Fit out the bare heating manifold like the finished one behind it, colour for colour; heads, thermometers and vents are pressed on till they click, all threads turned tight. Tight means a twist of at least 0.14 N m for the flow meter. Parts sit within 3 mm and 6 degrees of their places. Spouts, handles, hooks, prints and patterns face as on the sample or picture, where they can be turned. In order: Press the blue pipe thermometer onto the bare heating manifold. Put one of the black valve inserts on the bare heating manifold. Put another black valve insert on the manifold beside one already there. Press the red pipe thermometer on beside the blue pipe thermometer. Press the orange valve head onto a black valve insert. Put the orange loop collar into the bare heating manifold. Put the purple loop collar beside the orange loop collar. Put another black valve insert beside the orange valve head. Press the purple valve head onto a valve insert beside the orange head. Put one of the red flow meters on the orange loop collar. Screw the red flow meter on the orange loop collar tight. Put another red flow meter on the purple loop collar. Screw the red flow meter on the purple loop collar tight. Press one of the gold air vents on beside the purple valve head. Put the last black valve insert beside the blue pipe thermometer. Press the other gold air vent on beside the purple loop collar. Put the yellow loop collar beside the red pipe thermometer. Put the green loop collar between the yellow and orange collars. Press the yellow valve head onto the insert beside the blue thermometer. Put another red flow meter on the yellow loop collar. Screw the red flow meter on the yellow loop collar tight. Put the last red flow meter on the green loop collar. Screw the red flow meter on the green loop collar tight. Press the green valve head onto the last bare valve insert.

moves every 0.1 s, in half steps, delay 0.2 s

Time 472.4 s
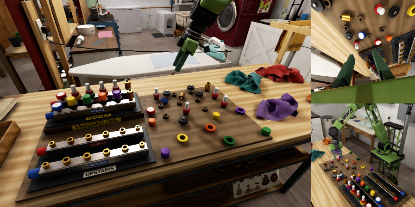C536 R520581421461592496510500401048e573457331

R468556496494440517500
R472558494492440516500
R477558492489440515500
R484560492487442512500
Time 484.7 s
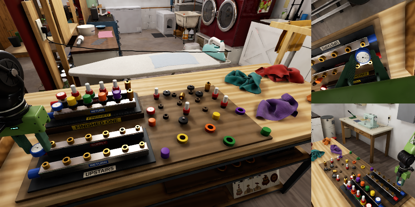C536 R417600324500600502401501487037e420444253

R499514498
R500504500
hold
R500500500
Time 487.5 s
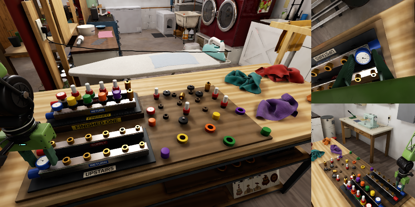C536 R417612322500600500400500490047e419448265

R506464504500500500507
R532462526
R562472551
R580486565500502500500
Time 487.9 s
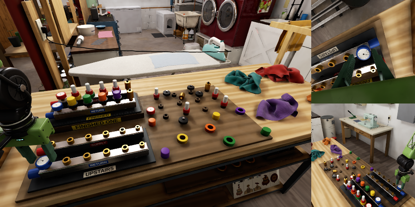C536 R418607323500600501401500490051e420447261

R586496569
R589502572
R589504570501502497500
R586504569
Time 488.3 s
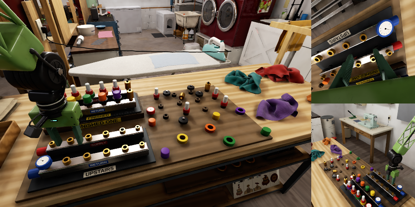C536 R435604337499600500400499491054e427449265

R587504571500502500500
R589504572500502500500
R589504570
R587504571501502497500
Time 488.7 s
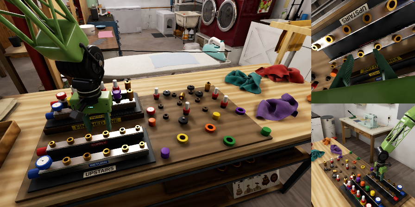C536 R454605353499600500400499492054e437454276

R587502571
R587504571502502499500
R586504569
R587504571500502500500
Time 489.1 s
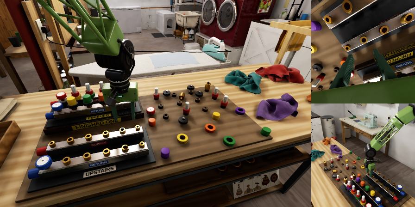C536 R473605368500600500400500493054e447461287

R587502571
R587504571502502499500
R586504569
R587504571499502498500
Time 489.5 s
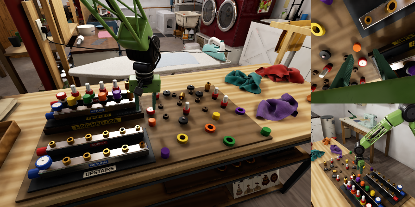C536 R492606383499600500400499495054e458469298

R587504571499502498500
R587504571502502499500
R587502571502502499500
R587504571
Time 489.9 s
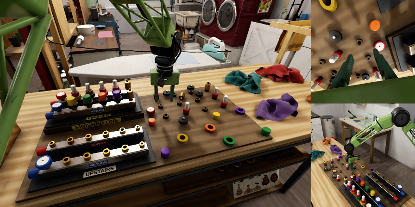C536 R511606398500600500400500496054e469480308

R587506571502502499500
R588504568
R585504571500502500500
R587504571
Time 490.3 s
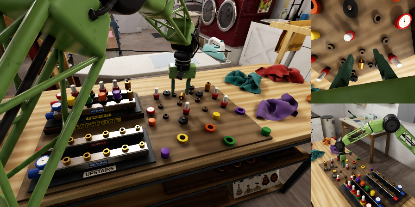C536 R530607413500600500400500498054e480494318

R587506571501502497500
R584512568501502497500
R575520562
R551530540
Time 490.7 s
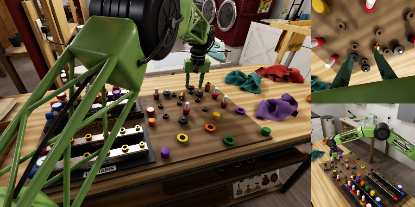C536 R548607429500600500400500499054e492514329

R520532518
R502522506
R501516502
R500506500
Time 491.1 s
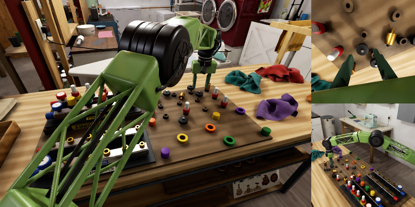C536 R557613436500600500400500499054e500532337

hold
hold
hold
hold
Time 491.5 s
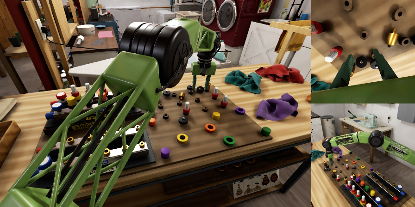C536 R557615436500600500400500499054e500532337

R475486502500488500500
R447474502500472500500
R415470504500458500500
R401484506500448500500
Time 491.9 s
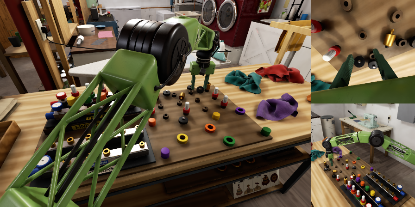C536 R554613436500600500400500493054e499531337

R388490506501442502500
R387490505499442503500
R390498506498444501500
R399506506500448500500
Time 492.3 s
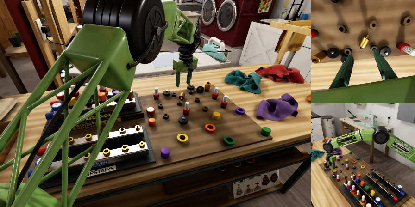C536 R532609437500600501411500455054e486518336

R432520504500466500500
R470528501500486500500
R492528501
R497514499
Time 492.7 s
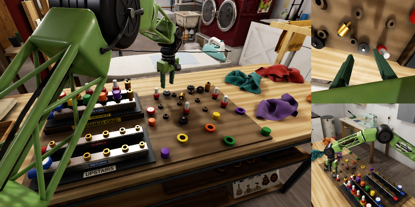C536 R514612438500600500429500430054e474511336

R500506500
hold
R500500500
hold
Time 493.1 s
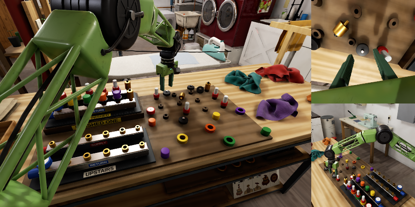C536 R514615438500600500429500429054e474512337

hold
hold
R502520499500498500500
R502538499
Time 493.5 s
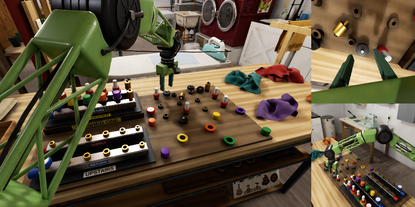C536 R514615438500600500429500429054e474512337

R503544501
R502534499
R500524500
R500516500
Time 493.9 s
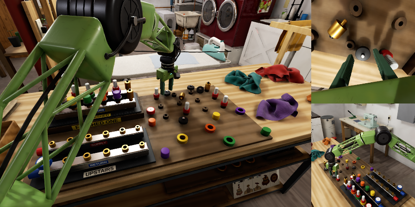C536 R514622438500600500430500429054e475515338

R500506500
hold
R500500500500500500476
hold
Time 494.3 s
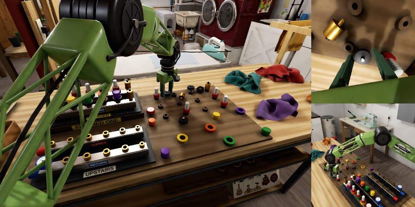C536 R514625438500600500430500429054e475516339

hold
hold
hold
hold
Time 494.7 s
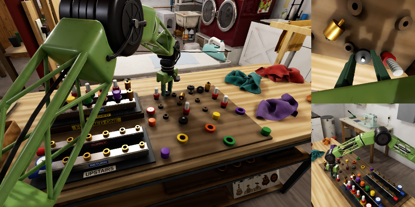C536 R514625438500600500430500429039e475516339

hold
R500492500
R500480500
R495452493
R489426483
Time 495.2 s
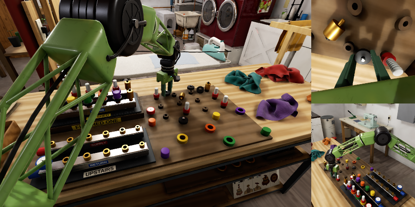C536 R514624438500600500430500429039e475516339

R475416460
R463426441499500503500
R451444427
R447460418
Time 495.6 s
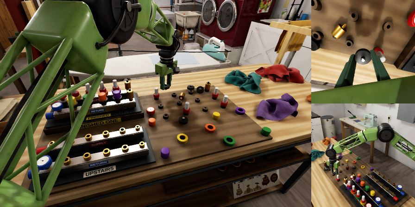C536 R512611434500600500430500429039e472506333

R442476411
R443486409
R441492407
R441496407500500500500
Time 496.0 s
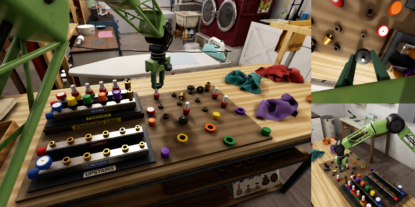C536 R500601417499600500430500429039e465488319

R442498409
R442498409
R442498409
R442496409
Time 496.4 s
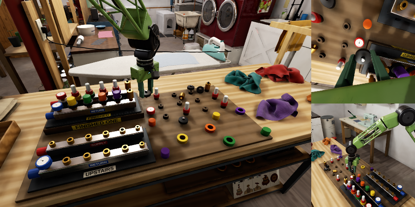C536 R486601394500600501430500429039e455471301

R442498409499500503500
R442498409
R442498409
R442496409
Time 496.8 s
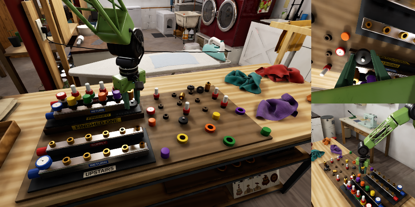C536 R475600377499600501430500429039e449463291

R442496409
R442498409
R442500409
R443500409
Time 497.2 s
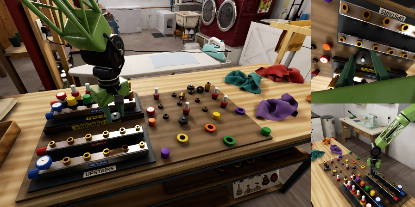C536 R462600357499600501430500429039e442455277

R442504411
R447512418501500502500
R466526447
R486534476
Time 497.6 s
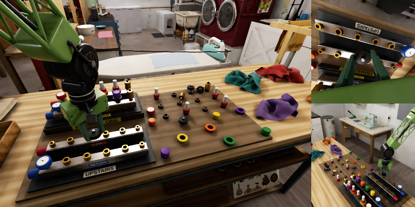C536 R448601335499600501430500429039e434447262

R496528495
R499512498
R500504500
R501504502
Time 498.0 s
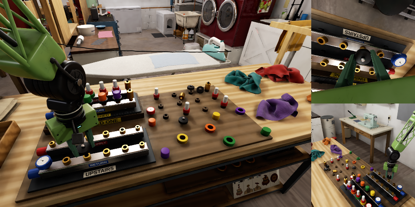C536 R445606330498600501430499429039e434448264

hold
hold
R500504500498500496500
R503510501496500495500
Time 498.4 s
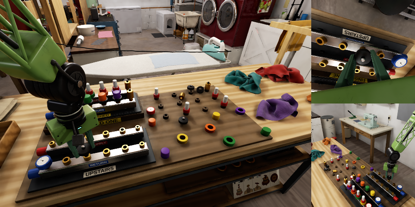C536 R445607330498600501430500429039e434449264

R501514502
R500514500
R499512498
R500514500
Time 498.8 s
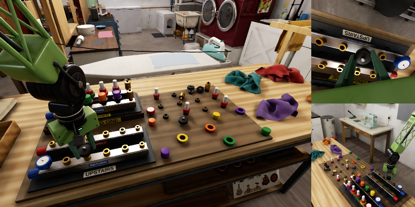C536 R445609330500600499430500429039e434449267

R500518500
R500520500
R500522500
R500524500
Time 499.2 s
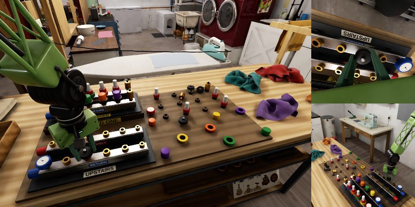C536 R445611330500600500430500429039e434450269

R500520500
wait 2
R500512500
R500506500
hold
R500504500500500500511
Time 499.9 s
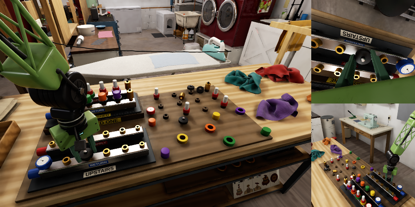C536 R445613330500600500430500429039e434451271

hold
hold
hold
R500494500
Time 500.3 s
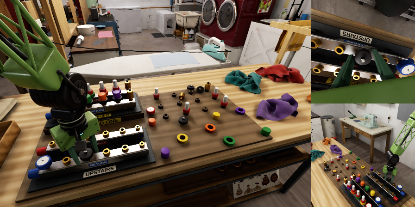C536 R445613330500600500430500429050e434451271

R501470502
R506446504500498500504
R537450522500496500500
R572470544500494500500
